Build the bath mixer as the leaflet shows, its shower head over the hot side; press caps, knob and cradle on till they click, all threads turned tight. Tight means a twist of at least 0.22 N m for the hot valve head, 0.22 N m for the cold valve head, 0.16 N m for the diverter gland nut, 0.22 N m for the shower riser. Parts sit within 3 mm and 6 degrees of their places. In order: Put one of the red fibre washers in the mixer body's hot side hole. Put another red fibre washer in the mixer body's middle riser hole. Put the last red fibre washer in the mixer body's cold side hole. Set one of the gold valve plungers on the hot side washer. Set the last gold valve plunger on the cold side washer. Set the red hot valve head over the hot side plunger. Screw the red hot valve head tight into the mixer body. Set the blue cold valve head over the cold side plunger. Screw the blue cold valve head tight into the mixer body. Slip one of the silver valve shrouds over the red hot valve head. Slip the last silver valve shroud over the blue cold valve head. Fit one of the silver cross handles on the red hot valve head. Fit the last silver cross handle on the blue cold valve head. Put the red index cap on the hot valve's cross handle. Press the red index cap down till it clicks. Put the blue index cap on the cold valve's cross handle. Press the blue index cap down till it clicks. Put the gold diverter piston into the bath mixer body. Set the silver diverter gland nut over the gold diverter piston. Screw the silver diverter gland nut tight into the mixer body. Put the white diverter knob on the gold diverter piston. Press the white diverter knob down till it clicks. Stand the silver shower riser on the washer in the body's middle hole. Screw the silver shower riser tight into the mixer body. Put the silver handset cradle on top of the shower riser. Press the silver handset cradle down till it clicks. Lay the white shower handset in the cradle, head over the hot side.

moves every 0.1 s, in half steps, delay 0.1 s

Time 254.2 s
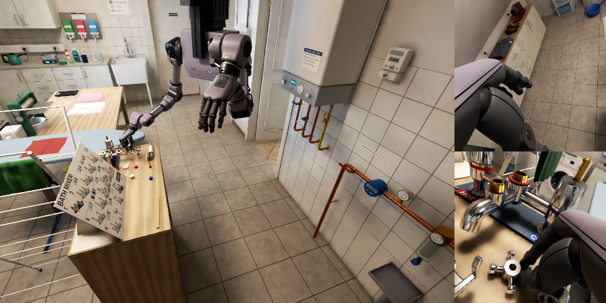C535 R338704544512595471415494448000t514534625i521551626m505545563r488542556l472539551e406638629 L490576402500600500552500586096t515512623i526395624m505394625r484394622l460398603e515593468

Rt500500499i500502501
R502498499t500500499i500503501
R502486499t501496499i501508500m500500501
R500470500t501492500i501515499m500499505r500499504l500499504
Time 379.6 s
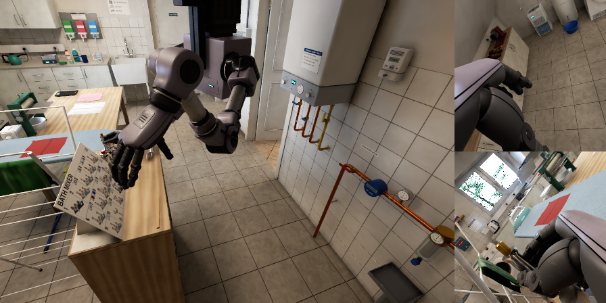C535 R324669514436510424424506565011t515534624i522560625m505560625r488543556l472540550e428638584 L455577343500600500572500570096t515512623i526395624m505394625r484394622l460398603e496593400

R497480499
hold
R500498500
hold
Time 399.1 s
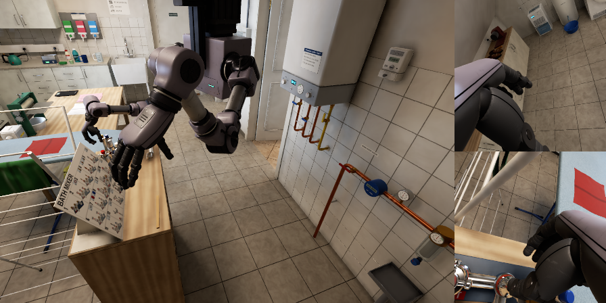C535 R315666511533594499406533502034t523524624i523572625m505572625r489540566l473538560e393629552 L455576342500600500572500570096t515512623i526395624m505394625r484394622l460398603e496593400

R510502524t490504499
R518506515t492496500
R519504505t494492501
R520502498t497489502
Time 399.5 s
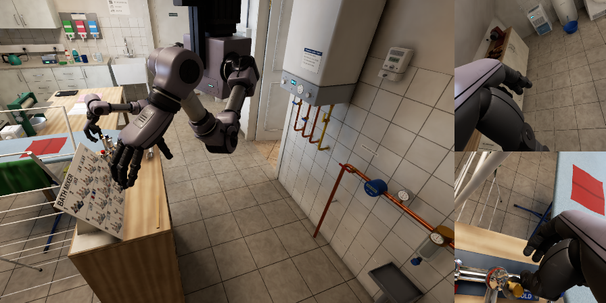C535 R316666516534594500406534502022t511535621i523572625m505572625r489540566l473538560e393629557 L454576343500600500572500570096t515512623i526395624m505394625r484394622l460398603e496593400

R518502492t500487502
R514502485t502487502
R512502481t505487502
R506500475t508488502
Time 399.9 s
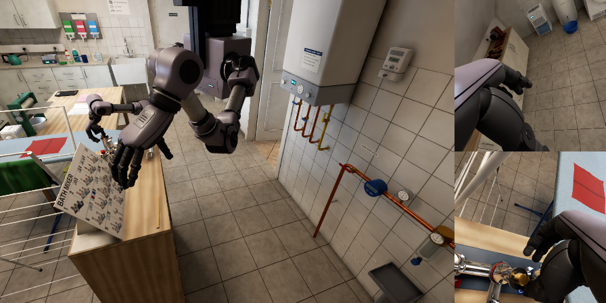C535 R319667515534594500406534502032t507525623i523572625m505572625r489540566l473538560e394630557 L454577343500600500572500570096t515512623i526395624m505394625r484394622l460398603e496593400

R497500476t510493502
R490498483t509500501
R485498490t506504501
R484498496t504507500
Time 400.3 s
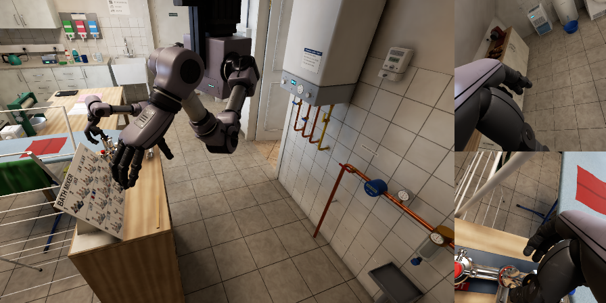C535 R318667511534594500406534501046t518512625i523572625m505572625r489540566l473538560e394630552 L455576343500600500572500570096t515512623i526395624m505394625r484394622l460398603e496593400

R482498501t501509500
R483498507t499511499
R486500515t497512499
R489500521t495513498
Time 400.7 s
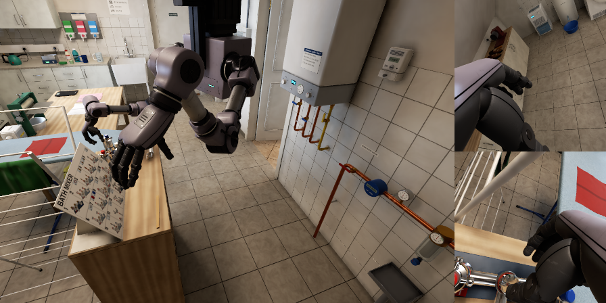C535 R316667510534594499406534501044t522514625i523572625m505572625r489540566l473538560e392629551 L455576342500600500572500570096t515512623i526395624m505394625r484394622l460398603e496593400

R495500524t494513498
R502502527
R511504526t490504499
R518506519t488497501
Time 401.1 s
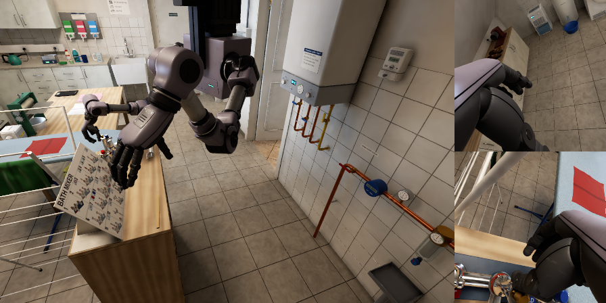C535 R314666514534594499406534502025t523532622i523572625m505572625r489540566l473538560e391628553 L454576342500600500572500570096t515512623i526395624m505394625r484394622l460398603e496593400

R522508510t487491502
R524508502t490486502
R524506493t494484502
R517504485t499485502
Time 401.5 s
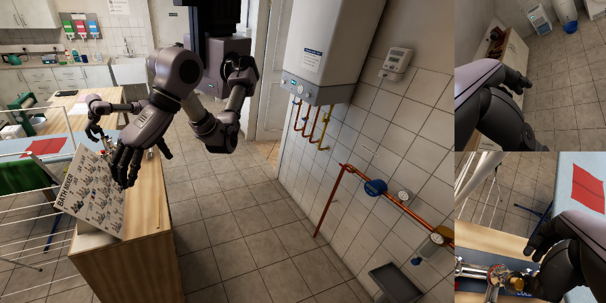C535 R318667516534594500406534502028t508529623i523572625m505572625r489540566l473538560e393629557 L454577343500600500572500570096t515512623i526395624m505394625r484394622l460398603e496593400

R509502480t503489502
R503500482t506493501
R497500483t507498501
R489498486t507502500
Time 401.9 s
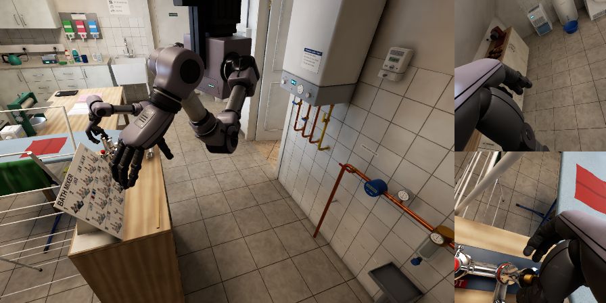C535 R319667512534594500406534501044t509513624i523572625m505572625r489540566l473538560e395630555 L455576343500600500572500570096t515512623i526395624m505394625r484394622l460398603e496593400

R487498489t506506500
R482498497t505509500
R480498502t503511500
R482498508t501514499
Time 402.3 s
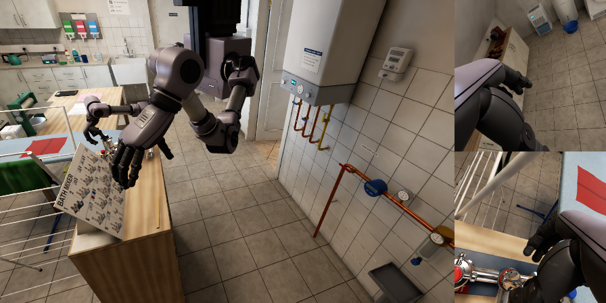C535 R317667510534594499406534501047t517510625i523572625m505572625r489540566l473538560e393629551 L455576343500600500572500570096t515512623i526395624m505394625r484394622l460398603e496593400

R483498515t499516499
R487498522t496517498
R492500526t494517498
R500502528t490513498
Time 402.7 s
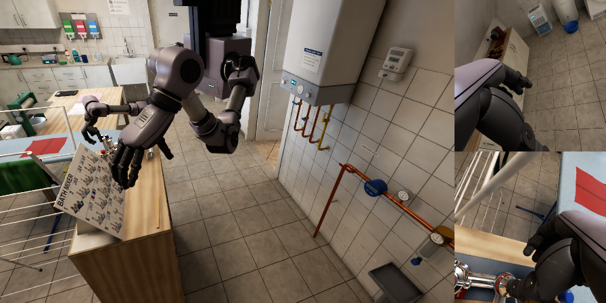C535 R314666512534594499406534502031t524526624i523572625m505572625r489540566l473538560e391628552 L454576342500600500572500570096t515512623i526395624m505394625r484394622l460398603e496593400

R511504526
R519506517t490497501
R521506508t492491502
R522506498t495488502
